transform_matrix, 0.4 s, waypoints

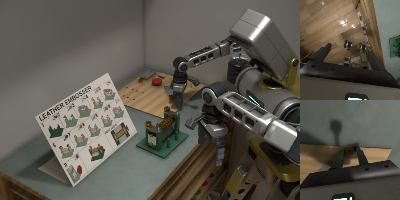R 191 -495 29, -1 0 -100, 58 81 0, 37. L 369 165 264, 0 0 -100, 0 -100 0, 110. Base. Camera 862 1045 1045, -27 -81 -51, -95 32 -1
right matrix: -0.814 0.581 -0.005 0.191 0.581 0.814 0.002 -0.495 0.005 -0.001 -1.000 0.029; gripper: 0.037
left matrix: 1.000 0.001 0.001 0.369 0.001 -1.000 -0.001 0.165 0.001 0.001 -1.000 0.264; gripper: 0.110
base: 0.000 0.000 0.000

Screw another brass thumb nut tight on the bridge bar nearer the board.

right matrix: -0.814 0.581 0.001 0.191 0.581 0.814 0.000 -0.496 -0.001 0.001 -1.000 0.026; gripper: 0.000
left matrix: 1.000 0.002 0.001 0.369 0.002 -1.000 -0.001 0.165 0.001 0.001 -1.000 0.263
